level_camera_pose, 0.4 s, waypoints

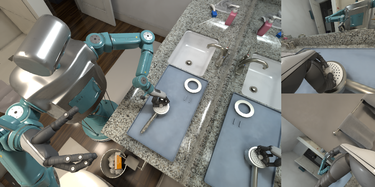R -147 325 61, 89 -9 45, 45 2 -89, 96, tips 15 -12 123, 21 106 124, 4 106 125. L 104 836 316, 12 87 -48, -99 5 -15, 10, tips 18 -29 107, 18 -63 108, 7 -45 65. Base. Camera 879, -3 90 44, 100 3 0
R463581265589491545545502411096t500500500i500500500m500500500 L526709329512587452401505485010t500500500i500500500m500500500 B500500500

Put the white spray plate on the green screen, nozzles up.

L526707329511588453401504484007t499499499i500504499m500500501
